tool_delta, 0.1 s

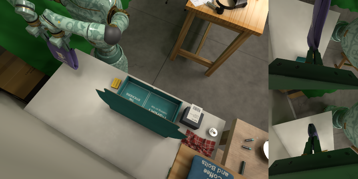R -513 743 647, 0 100 0, 48 0 88, 6. L -377 743 575, 0 100 0, 47 0 88, 5. Base. Camera 1864, 2 92 39, 100 -2 0

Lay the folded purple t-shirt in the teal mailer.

R498500500500500500501 L498500500500500500495 B499515500
